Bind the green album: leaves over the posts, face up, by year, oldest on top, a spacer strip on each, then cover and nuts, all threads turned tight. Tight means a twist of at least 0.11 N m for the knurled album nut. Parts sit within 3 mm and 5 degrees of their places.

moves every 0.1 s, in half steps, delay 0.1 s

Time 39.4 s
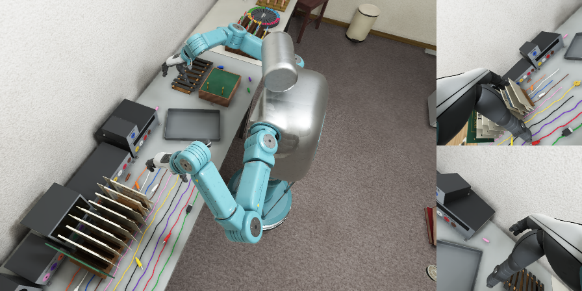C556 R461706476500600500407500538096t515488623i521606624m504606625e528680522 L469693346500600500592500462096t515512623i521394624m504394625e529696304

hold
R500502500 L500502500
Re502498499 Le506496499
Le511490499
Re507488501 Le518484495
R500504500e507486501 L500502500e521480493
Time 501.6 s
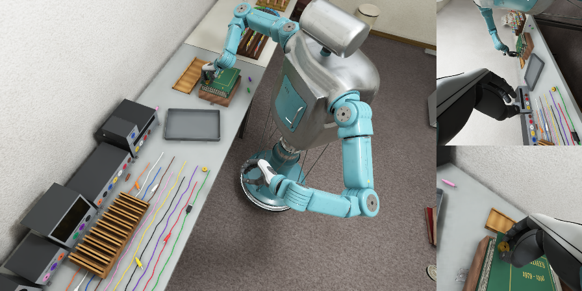C556 R499747518500600500426500567014t513531624i525562625m506559624e542680567 L534703351433573512505521402015t515468625i524438625m506438626e629700326

Rt501499500i500502500m500501500
Rt502499500i500503500m500502500
Rt502498500i500503500m500503500
Rt503492500i500508500m500510500
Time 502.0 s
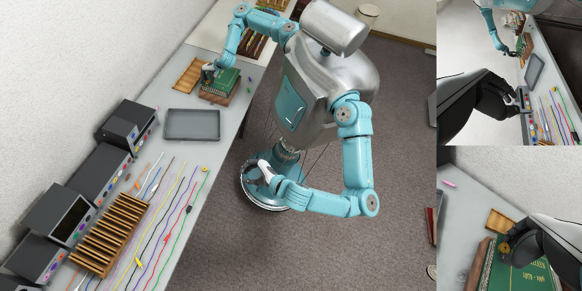C556 R498747518500600500426500567019t512528624i525564626m506561624e542680567 L534703351433573512505521402015t515468625i524438625m506438626e629700326

R499500498500500500500t503491500m501512501
Rt503494500i499505500m501509501
Rt501498500m501503501
Rt500501500
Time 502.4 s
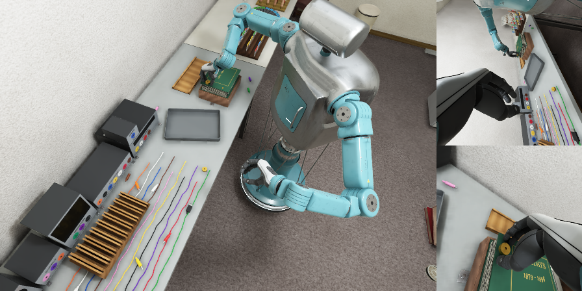C556 R498747517500600500426500567036t515520624i524572626m506572625e542680567 L534703351433573512505521402015t515468625i524438625m506438626e629700326

hold
R502494499
R500482500
R500474500
R500472500
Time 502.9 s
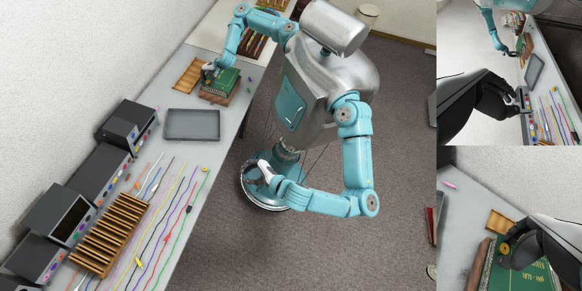C556 R498745517500600500426500567036t515521624i524572626m507572625e542679567 L534703351433573512505521402015t515468625i524438625m506438626e629700326

R500476500
hold
hold
hold
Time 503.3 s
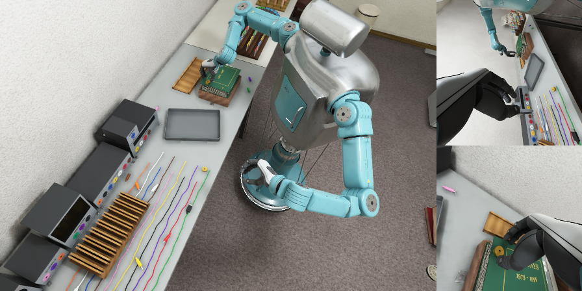C556 R498740517500600500426500567036t515521624i524572626m507572625e542678567 L534703351433573512505521402015t515468625i524438625m506438626e629700326

R501498493500496500500
R499494482500492500500
R499494464500484500500
R499496448500478500500
